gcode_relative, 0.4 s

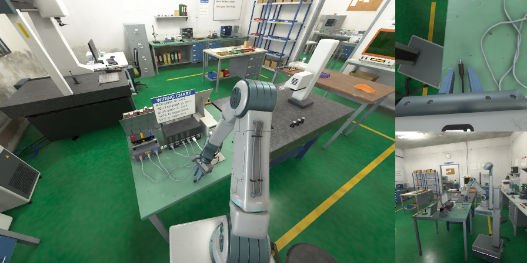R 401 70 48, -19 39 -90, 90 45 0, 26. Base. Head -10 42. Camera 6 136 749, 73 -13 -67, -17 -98 0

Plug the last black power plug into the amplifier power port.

G91 G1 X-1.6 Y2.0 Z-27.3 A0.0 B0.0 C0.3 S26.5
